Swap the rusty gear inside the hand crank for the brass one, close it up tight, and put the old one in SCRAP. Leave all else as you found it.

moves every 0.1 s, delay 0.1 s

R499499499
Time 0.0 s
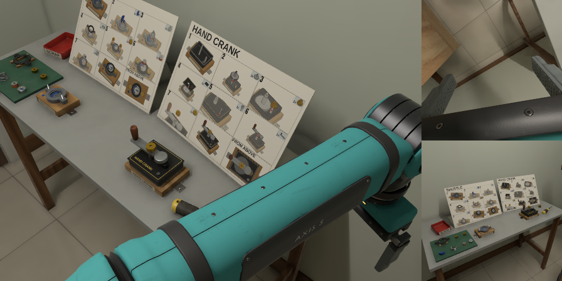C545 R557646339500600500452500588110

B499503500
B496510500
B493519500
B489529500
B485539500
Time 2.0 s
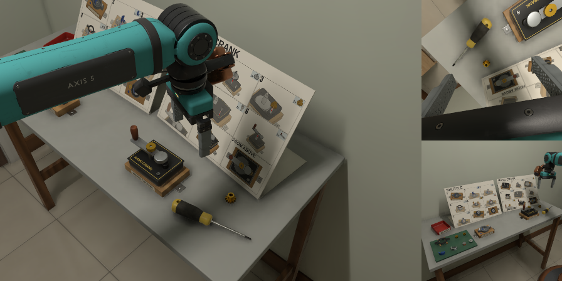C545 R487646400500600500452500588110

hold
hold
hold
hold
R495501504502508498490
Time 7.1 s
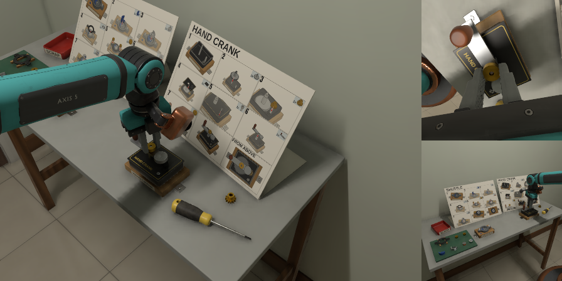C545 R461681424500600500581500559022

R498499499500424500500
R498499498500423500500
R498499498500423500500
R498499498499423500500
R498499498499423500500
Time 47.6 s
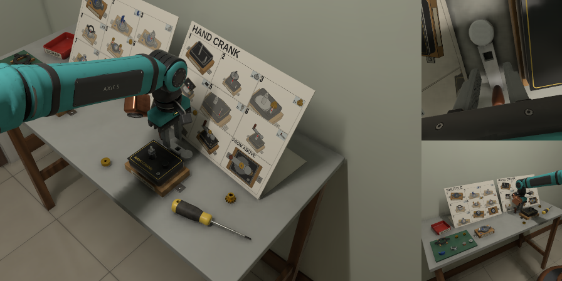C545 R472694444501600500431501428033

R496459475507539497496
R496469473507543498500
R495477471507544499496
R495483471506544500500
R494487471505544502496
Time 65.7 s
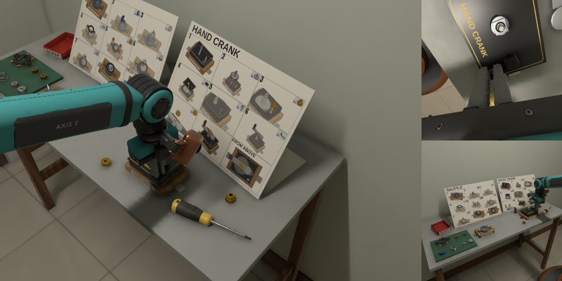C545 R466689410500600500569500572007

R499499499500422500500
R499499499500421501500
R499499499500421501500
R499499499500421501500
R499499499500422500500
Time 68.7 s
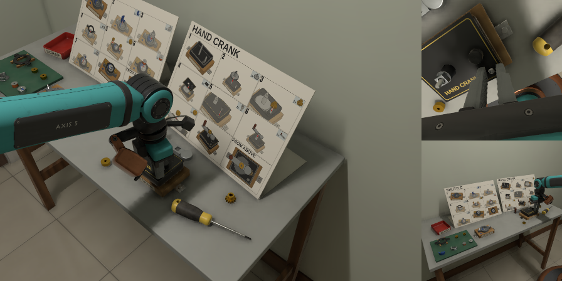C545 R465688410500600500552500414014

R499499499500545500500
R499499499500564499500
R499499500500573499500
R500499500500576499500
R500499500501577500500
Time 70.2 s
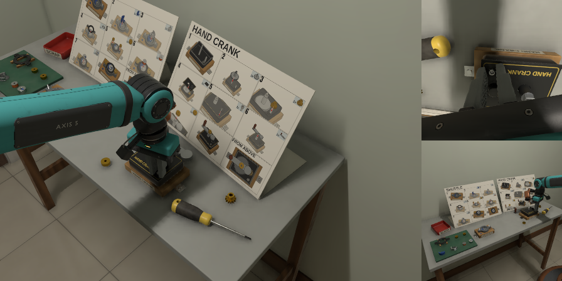C545 R466689410500600500413500550014

R499499500500578500500
R499499499500578500500
R499499499501578499500
R499499499500577499500
R499499499500577499500
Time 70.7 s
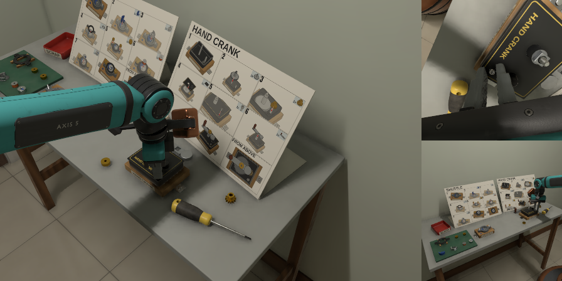C545 R466689410500600500500500600014

R499499500500578500500
R500499500500578500500
R500499500500578500500
R500499499500578500500
R499499499500578500500
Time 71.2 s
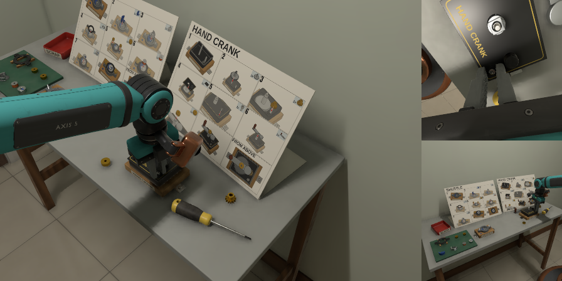C545 R466689410500600500586500551014

R499498499500578500500
R499498499500574500500
R499499500500555500500
hold
hold
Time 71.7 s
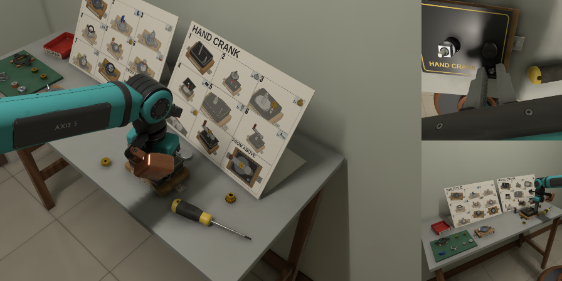C545 R465688410500600500590500456014

R500499499500505500486
hold
hold
hold
R499499499500496500500
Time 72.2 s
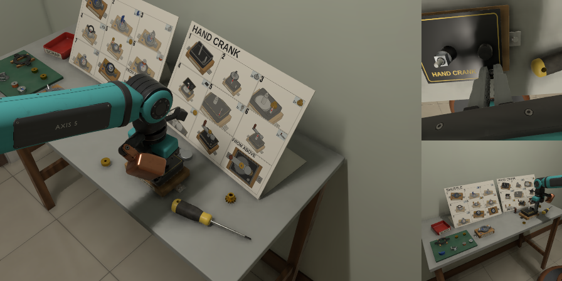C545 R466689410500600500584500445007

R499498499500476500500
R499498499500454500500
R499498499500436500500
R499498499500427500500
R499498499500424500500
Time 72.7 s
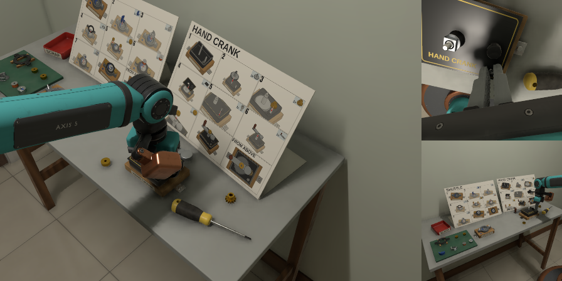C545 R466689410500600500599500488007

R499498499500422500500
R499498499500422500500
R499498499500422500500
R499498499500422500500
R499498499500422500500
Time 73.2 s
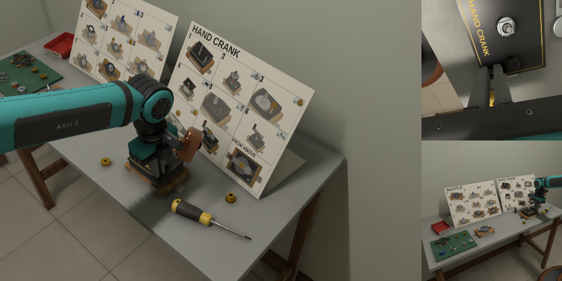C545 R466689410500600500561500579007

R499498499500422500500
R499498499500422500500
R498498499500422500500
R498498499500422500500
R498498498500421501500
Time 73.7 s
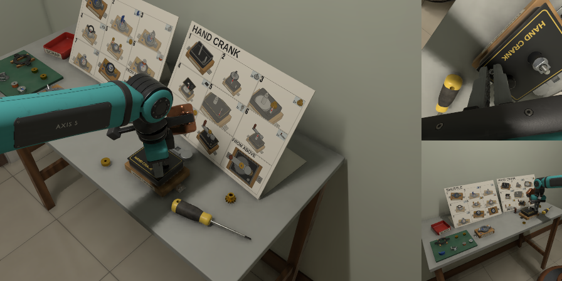C545 R466688410501600500463500593007

R499498498499421501500
R499498498499422501500
R499498498499422501500
R499498498499422501500
R499498498499422500500
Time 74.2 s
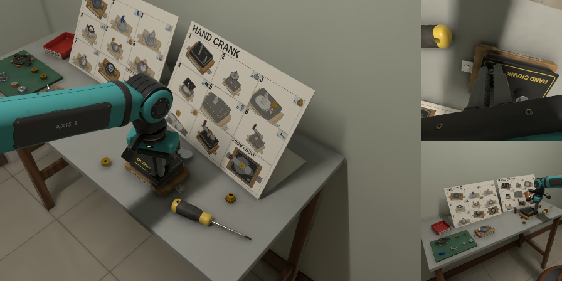C545 R466688410501600500401500514007

R499498498499422500500
R499498498499422500500
R499498498499422500500
R499499498499422500500
R499498498499421500500
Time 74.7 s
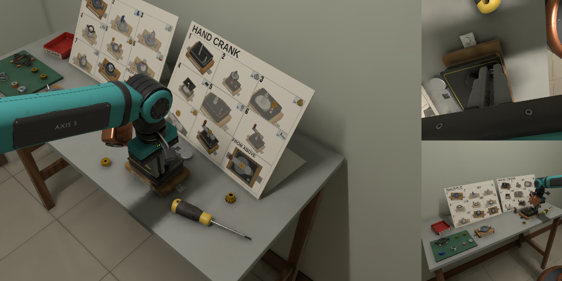C545 R466688410501600501437501422007

R499498498499421500500
R500498498499422500500
R500499499499426500500
R500499499499445500500
hold
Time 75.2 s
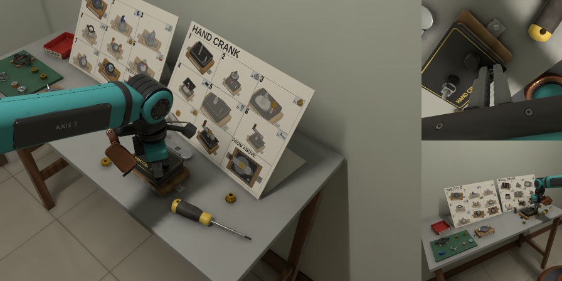C545 R466688410500600501534501406007

hold
hold
hold
R499499499500499500500
hold
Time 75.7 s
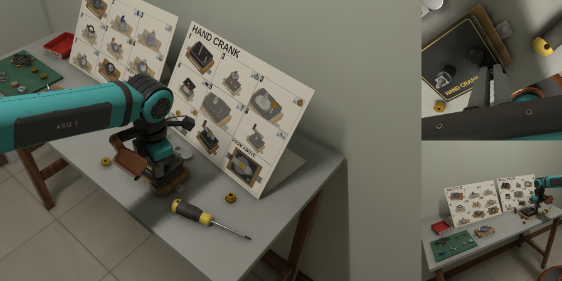C545 R466688410500600500551500414007

hold
hold
R500499499500500500510
R500499499500500500507
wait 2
R499498499500504500500
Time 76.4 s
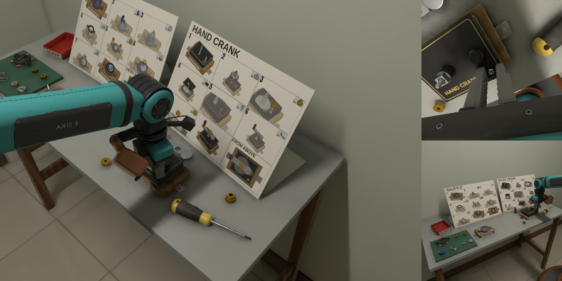C545 R466688410500600500552500414014

R499498499500523499500
R499499499500546499500
R499499499500564500500
R499499500500573500500
R500499500500576500500
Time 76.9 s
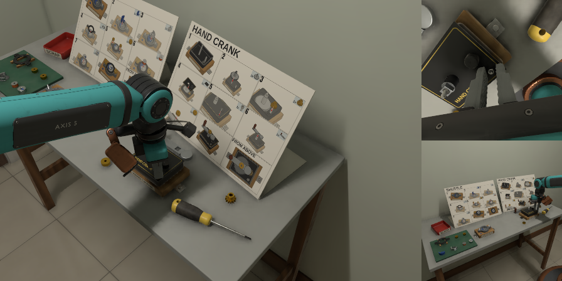C545 R466688410500600500518500402014

R500499500500577500500
R499499499501578500500
R499499499501578500500
R499499499501578499500
R499499499500578500500
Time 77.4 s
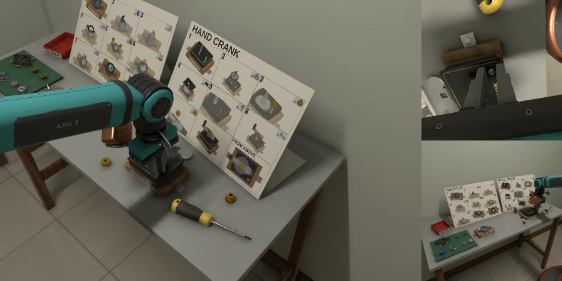C545 R466688410500600500425500434014

R500499499500578500500
R500499499501578500500
R500499499501578499500
R499499499500578499500
R499498499500578499500
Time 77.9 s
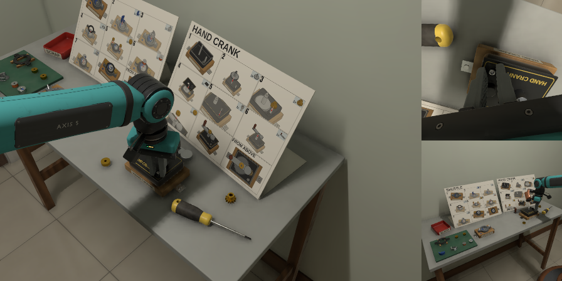C545 R466688410500600500405500531014

R499499500500577500500
R499499500500577499500
R499499500500578499500
R499499499500578499500
R499499499500578499500
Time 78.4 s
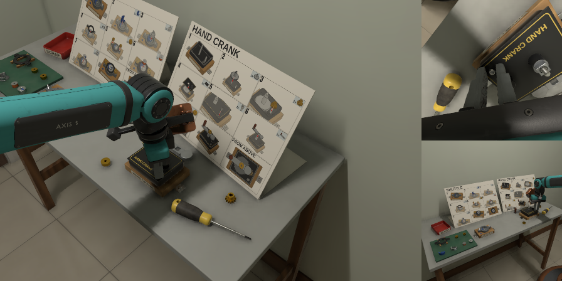C545 R466688410500600500479500598014

R499499499500578500500
R500499500500578500500
R500499500500578500500
R500499500500578500500
R499499499500578500500
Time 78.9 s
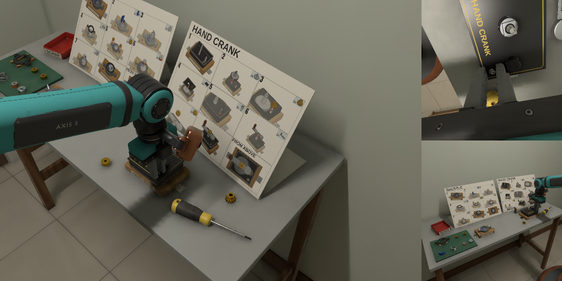C545 R466688410500600500574500568014

R499498499500578500500
R499498499500578500500
R499499499500574500500
R500499499500554500500
R500499499500532500500
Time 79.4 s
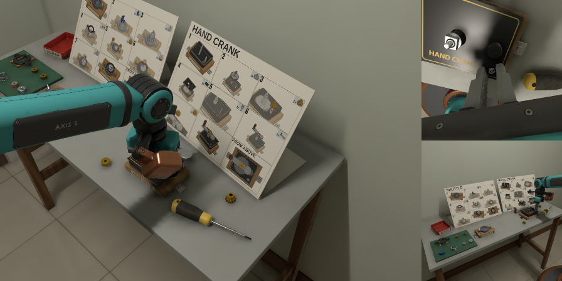C545 R465688410500600500596500471014

hold
R499499500500505500486
hold
hold
hold
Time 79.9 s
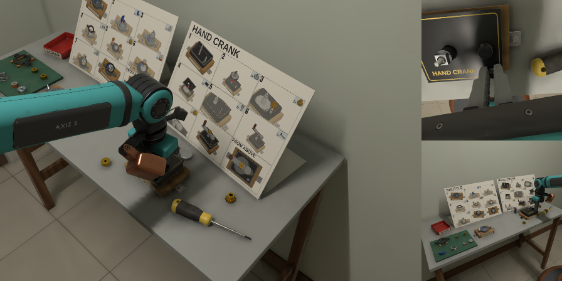C545 R465688410500600500584500446008

R500499499500496500500
R500499499500478500500
R500499499500457500500
R500499499500440500500
R499499499500432500500
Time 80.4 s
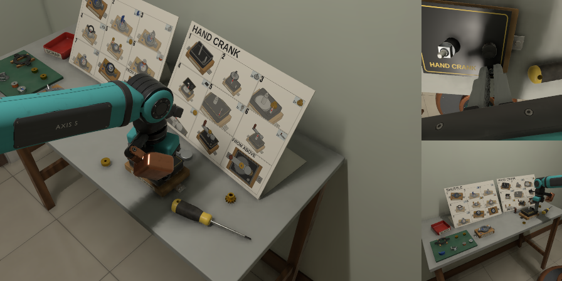C545 R466688410500600500595500469008

R499499499500429499500
R499499500500428499500
R499499500500427500500
R499499499500427500500
R499499499500427500500
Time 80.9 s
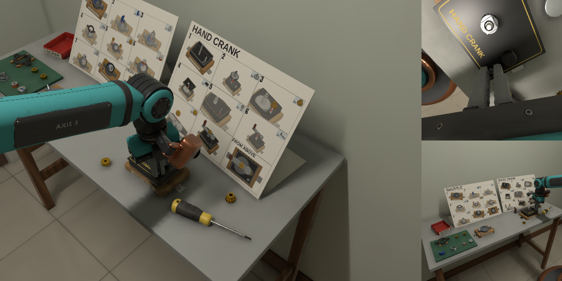C545 R466688410500600500581500559008

R499499499500427500500
R498499499500427500500
R498499499500427500500
R498499499500427501500
R498499499500427501500
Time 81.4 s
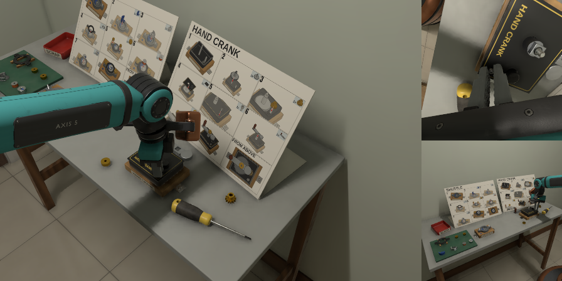C545 R466688410501600500496500600008

R498499499500427501500
R498498498500427501500
R498498498499427501500
R498498498499427501500
R499497498499427500500
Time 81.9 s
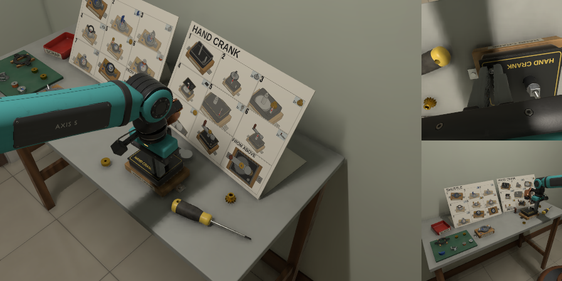C545 R466688410501600500415500553008

R499497498499427500500
R499497498499427500500
R499497498499427501500
R499497498499427501500
R499497498499427501500
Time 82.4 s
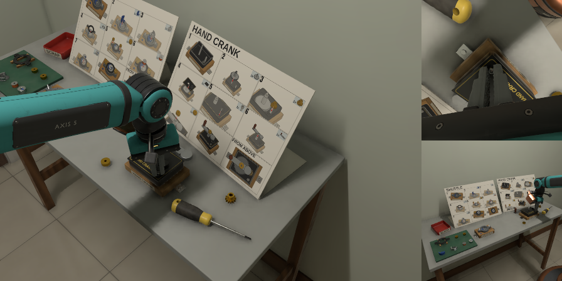C545 R466688410501600500409501460008

R499497498499427500500
R500497498499431500500
R500497498499449500500
hold
R500499499500487500500
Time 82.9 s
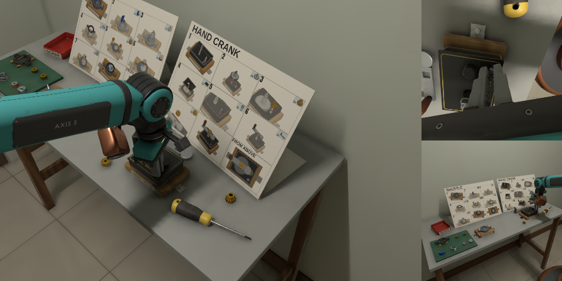C545 R465688410500600500472500404008

hold
hold
hold
hold
R500489499500501500500
R501481499500504500500
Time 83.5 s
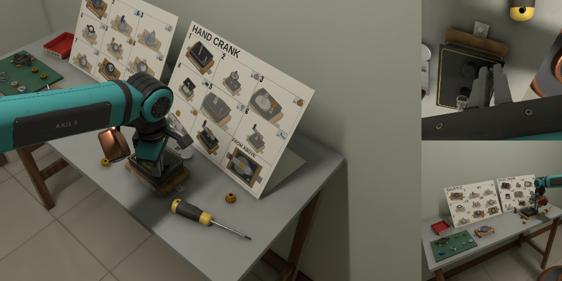C545 R466688410500600500479500402008

R506477499500513500500
R511480499500524500500
R516486500500533500500
R519491500500540500500
R521496500500543499500
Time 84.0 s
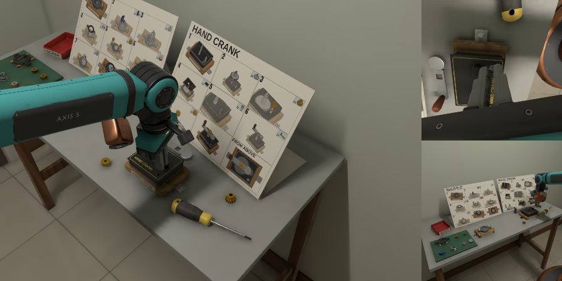C545 R469681410500600500455500411008

R522498499500544499500
R522501499500544499500
R522503499500544500500
R522505500500545500500
R522506500500545500500
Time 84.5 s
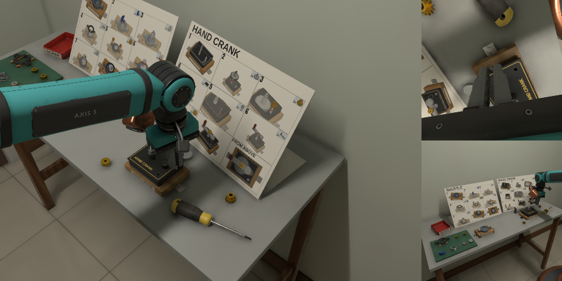C545 R478681410500600500413500451008

R522507499500545499500
R522509499500545499500
R522512500500545499500
R522514500501545499500
R522520500501544499500
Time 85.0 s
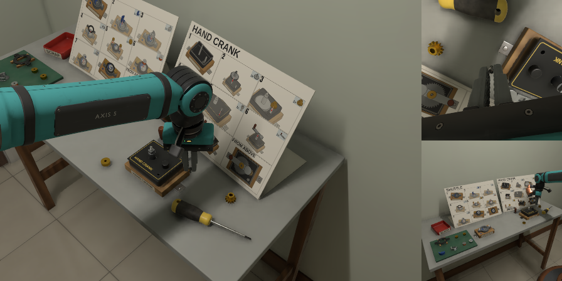C545 R486685410500600499400500509008

R520524499500541499500
R515526499500532500500
R510527499500522500500
R505523499
R502518499
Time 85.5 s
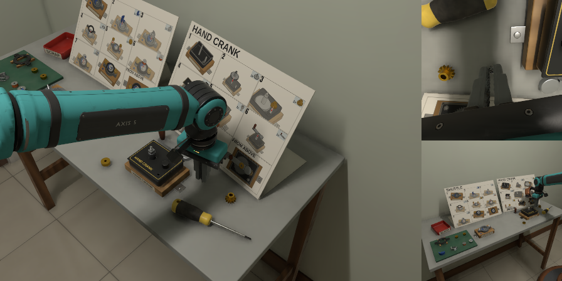C545 R493694410500600500415500552008

R500512499
hold
hold
hold
R500499500500501500510
R500499500500501500507
